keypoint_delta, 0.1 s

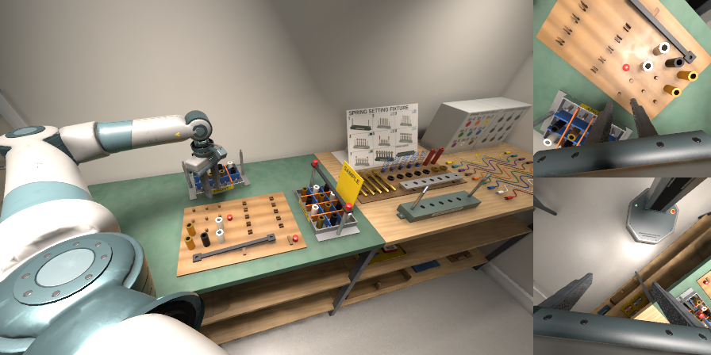R 454 274 60, 0 100 0, -80 0 60, 128. L -201 495 534, -1 100 1, -46 1 -89, 38. Base. Head 37 39. Camera 603, 0 63 78, 100 0 0

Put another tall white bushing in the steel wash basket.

R500500500500500500500500500 L520504438501500497501501497 B500500500
